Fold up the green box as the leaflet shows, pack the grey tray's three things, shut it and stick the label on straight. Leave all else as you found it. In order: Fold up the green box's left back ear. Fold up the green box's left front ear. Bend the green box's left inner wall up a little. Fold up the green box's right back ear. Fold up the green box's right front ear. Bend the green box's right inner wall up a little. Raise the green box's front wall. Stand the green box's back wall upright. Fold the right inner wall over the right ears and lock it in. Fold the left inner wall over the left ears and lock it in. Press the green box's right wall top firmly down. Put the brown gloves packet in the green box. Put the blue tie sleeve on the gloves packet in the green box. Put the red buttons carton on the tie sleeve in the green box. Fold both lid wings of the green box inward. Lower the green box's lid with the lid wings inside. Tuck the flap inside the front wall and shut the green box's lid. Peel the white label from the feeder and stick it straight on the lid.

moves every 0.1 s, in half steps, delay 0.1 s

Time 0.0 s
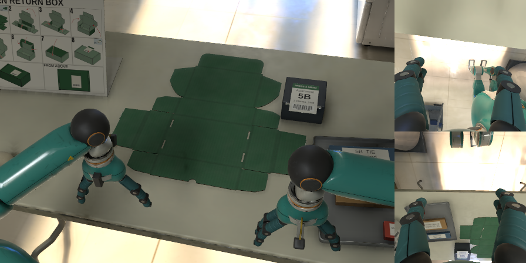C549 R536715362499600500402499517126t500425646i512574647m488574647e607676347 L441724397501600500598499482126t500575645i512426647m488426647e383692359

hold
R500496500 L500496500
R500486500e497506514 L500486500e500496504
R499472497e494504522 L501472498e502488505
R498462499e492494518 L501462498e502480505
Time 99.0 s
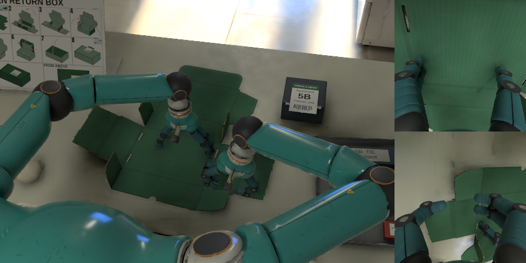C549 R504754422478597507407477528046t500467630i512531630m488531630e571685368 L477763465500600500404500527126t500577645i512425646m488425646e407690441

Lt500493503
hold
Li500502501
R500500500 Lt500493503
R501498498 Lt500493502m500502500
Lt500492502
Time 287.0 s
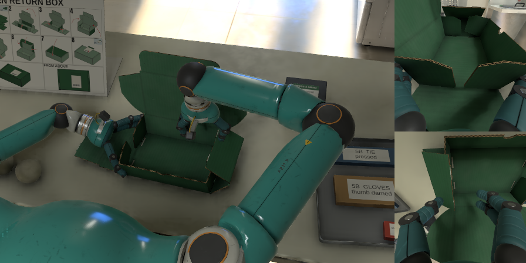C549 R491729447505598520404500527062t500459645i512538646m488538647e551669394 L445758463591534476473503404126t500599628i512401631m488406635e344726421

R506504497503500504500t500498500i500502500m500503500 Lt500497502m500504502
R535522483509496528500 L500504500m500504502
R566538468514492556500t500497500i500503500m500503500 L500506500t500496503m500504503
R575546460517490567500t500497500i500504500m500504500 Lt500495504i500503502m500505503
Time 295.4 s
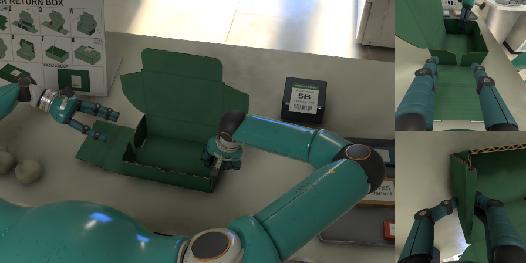C549 R499757445482594528408474529003t500490641i512509645m488511645e564684380 L422743469587542474471500404034t500514655i512463657m488463657e332711421

Lt500463479
Lm500506499
L503500502502502501500t500483488m500508499
L525482496522520506500t500484488m500507499
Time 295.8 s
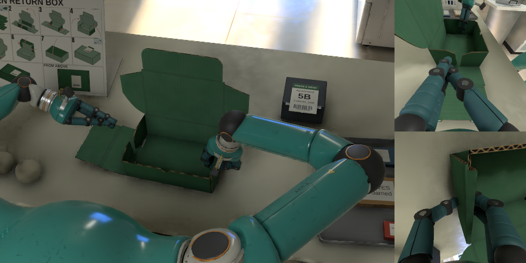C549 R499757445482594528408474529003t500490641i512509645m488511645e564684380 L422743469587542474471500404000t500479643i512475658m488475658e332711421

L551460487545542509500i500511499m500510499
L567450483558554512500t500485488m500509499
L573452481561556514500t500484487
L578460484559554513500t500483486i500512499
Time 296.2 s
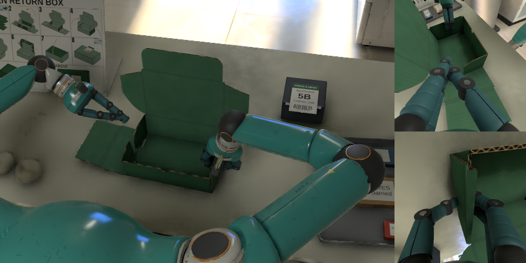C549 R499757445482594528408474529003t500490641i512509645m488511645e564684380 L433735466573559466442528424000t500479644i512475658m488476658e340706428

L586472486556550511500t500482485
L597490486553548512500t500483485e588474543
L606502486551546511500m500507500e599472540
L615508487551546511500t500483485i500511499
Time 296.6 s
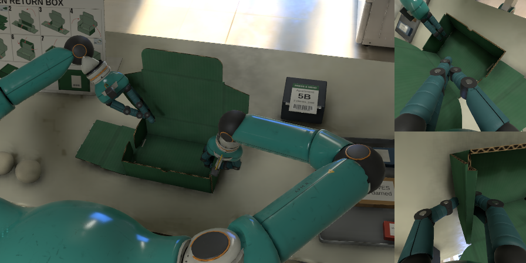C549 R499757445482594528408474529003t500490641i512509645m488511645e564684380 L453730462553579471416545468000t500479643i512476658m488476658e357700438

L618510486551546511500t500481483
L614510486550544510500t500483484m500508499
L604512487545540509500t500481482m500509499
L586520491531526506500t500483483m500508499
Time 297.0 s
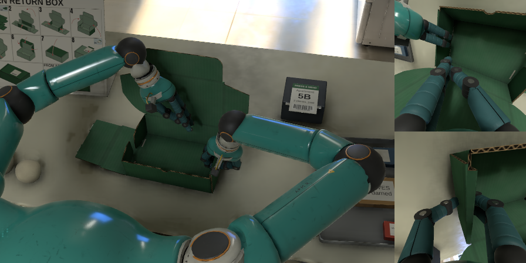C549 R499757445482594528408474529003t500490641i512509645m488511645e564684380 L478733460539591487410540516000t500479642i512476658m488476658e383695444

L572528495515512502500t500482483
L559532497507504499500i500510499
L550530496503502499500t500484485
L531520499t500486485m500506500
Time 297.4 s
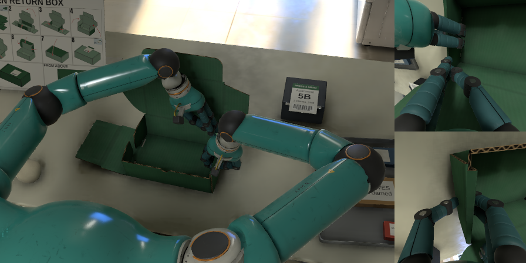C549 R499757445482594528408474529003t500490641i512509645m488511645e564684380 L493739458535593494411536529000t500480642i512476658m488476658e400695443

Lt500485485
Lt500485485i500509499
Lt500485485m500507499
L500500500t500485484
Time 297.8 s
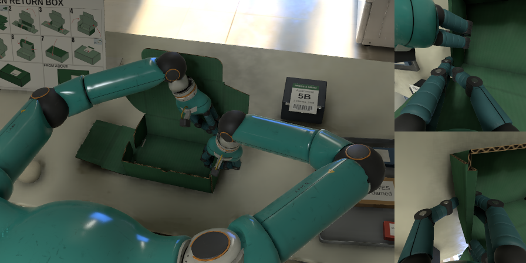C549 R499757445482594528408474529003t500490641i512509645m488511645e564684380 L496740458536593494411536529000t500481641i512478658m488477658e403696442

Lt500485485m500509499
L500506500m500504500
L502516501t500484484m500502500e500500500
L503522499t500484485m500503500
L502520501499500502500m500505500
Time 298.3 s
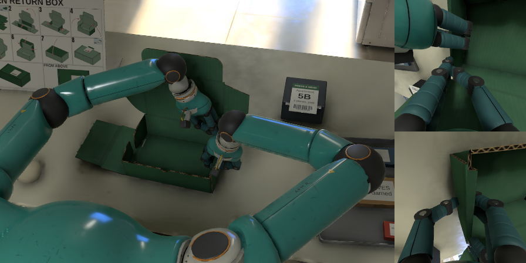C549 R499757445482594528408474529003t500490641i512509645m488511645e564684380 L496742458536593494411536529000t500482641i512479658m488477658e403696442

L503522499501500503500t500480482
L503528499t500483484i500509499
L500532500500500504500t500483485i500511499m500503500
Li500514498m500505500
